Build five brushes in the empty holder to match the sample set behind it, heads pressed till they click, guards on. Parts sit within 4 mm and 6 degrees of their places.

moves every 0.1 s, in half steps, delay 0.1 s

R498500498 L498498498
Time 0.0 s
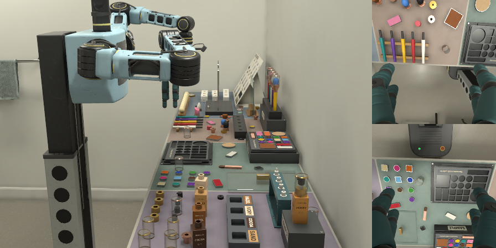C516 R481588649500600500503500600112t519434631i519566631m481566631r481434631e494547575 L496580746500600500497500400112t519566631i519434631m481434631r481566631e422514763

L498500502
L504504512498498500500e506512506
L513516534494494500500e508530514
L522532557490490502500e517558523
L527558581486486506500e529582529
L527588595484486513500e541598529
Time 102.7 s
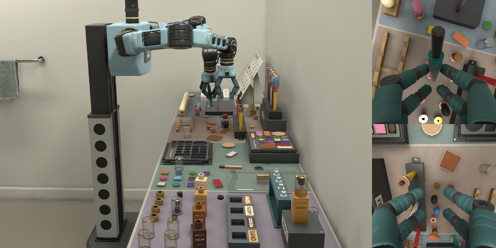C516 R540602736501600500400501506028t519478631i519522632m481522631r481478631e489533680 L525612787504595532599492512013t519515631i519487631m481489631r481512631e510533841

L511498491510546501500
L513498491510548501500
L513500491510546499500
L516500493510548499500e498492478
L516502493512548497500
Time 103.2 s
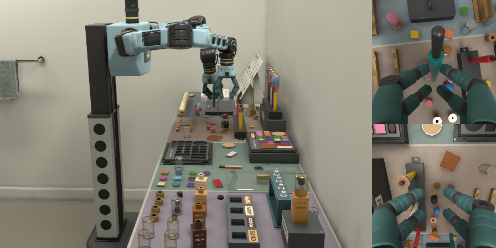C516 R540602736501600500400501506028t519478631i519522632m481522631r481478631e489533680 L528612785515592535597494476013t519515631i519487631m481489631r481512631e510533836

L516502493512548497500
L515504491512546497500
L517504491510546495500
L519504491510546495500
L521504490510548493500
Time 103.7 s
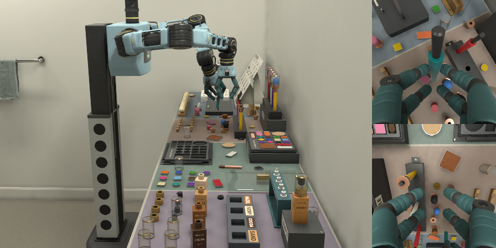C516 R540602736501600500400501506028t519478631i519522632m481522631r481478631e489533680 L533613783530589535582495443013t519515631i519487631m481489631r481512631e510531832

L521506492510548493500
L523508492509548491500
L525508490509546491500
L527510490509546489500e497490492
L527512490509546489500i500501500
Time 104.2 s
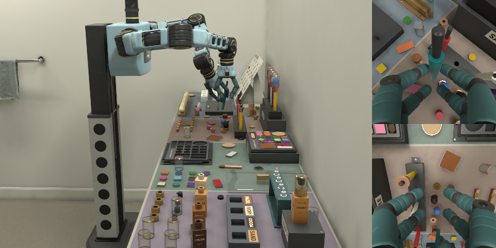C516 R540602736501600500400501506028t519478631i519522632m481522631r481478631e489533680 L539615780546584529557497418013t519515631i519487631m481489631r481512631e509531831

L529514490509546487500
L533514489507546487500
L537516489507546485500
L541518491505546486500
L543522489505546484500
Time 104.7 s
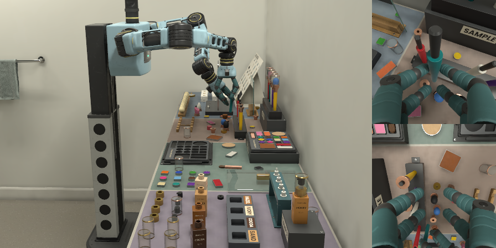C516 R540602736501600500400501506028t519478631i519522632m481522631r481478631e489533680 L547618777561578515526499403013t519515631i519486631m481489631r481512631e509529830

L545524489503544484500
L543524489503540484500
L539520491501534486500
L526512496499522490500
L512506499
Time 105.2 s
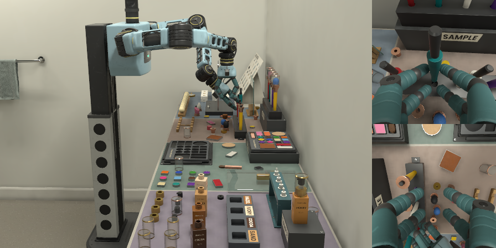C516 R540602736501600500400501506028t519478631i519522632m481522631r481478631e489533680 L557623774571570498496501400013t519515631i519486631m481489631r481512631e510532831

hold
hold
hold
L486502503500500502500
L474506504502500504500
L476512504
